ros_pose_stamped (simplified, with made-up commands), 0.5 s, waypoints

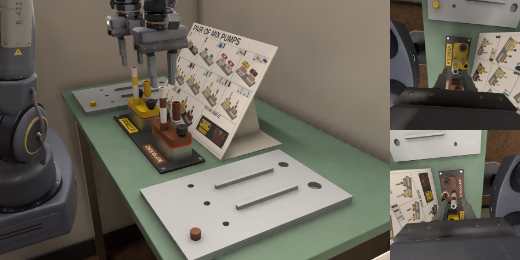R 395 -120 184, 0 1 -100, -100 0 0, 34. L 399 101 182, 0 0 -100, 100 0 0, 34. Base. Camera 83 -877 439, 42 80 -42, 88 -47 -1
right_pose: {position: {x: 0.3950, y: -0.1197, z: 0.1843}, orientation: {x: -0.708, y: 0.707, z: 0.003, w: 0.003}}
right_gripper: {position: 0.0343}
left_pose: {position: {x: 0.3987, y: 0.1009, z: 0.1818}, orientation: {x: 0.708, y: 0.706, z: 0.000, w: 0.001}}
left_gripper: {position: 0.0343}
base: {forward: 0.0000, left: 0.0000, turn_left: 0.000}

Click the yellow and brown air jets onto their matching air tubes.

right_pose: {position: {x: 0.3521, y: -0.2833, z: 0.1184}, orientation: {x: -0.707, y: 0.707, z: 0.004, w: 0.001}}
left_pose: {position: {x: 0.3545, y: 0.1975, z: 0.1239}, orientation: {x: 0.708, y: 0.707, z: -0.001, w: 0.000}}
base: {forward: -0.0001, left: 0.0000, turn_left: 0.000}
